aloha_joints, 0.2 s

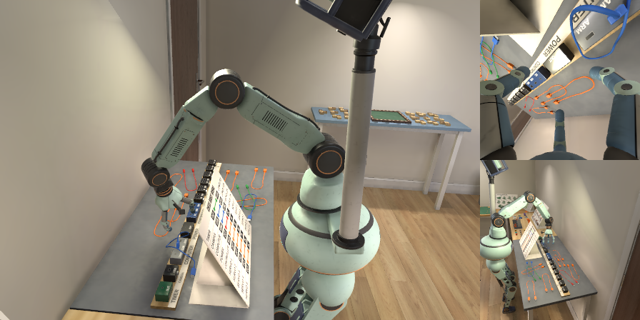R joints -9 46 96 -33 50 19, 486 -29 111, -13 -43 -89, 95 20 -23, 104, tips 0 -60 147, 52 30 147, -52 29 147. Torso joints 313. Base. Camera 180 1069 843, 7 -91 -41, -100 -9 4
[-0.150, 0.811, 1.673, -0.581, 0.874, 0.340, 0.73, 0.000, -0.060, 0.147, 0.052, 0.030, 0.147, -0.052, 0.029, 0.147, 0.313, 0.000, 0.000, 0.000]

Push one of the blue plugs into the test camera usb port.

[-0.149, 0.826, 1.675, -0.594, 0.856, 0.348, 0.73, 0.000, -0.060, 0.147, 0.051, 0.030, 0.147, -0.052, 0.030, 0.147, 0.313, 0.000, 0.000, 0.000]
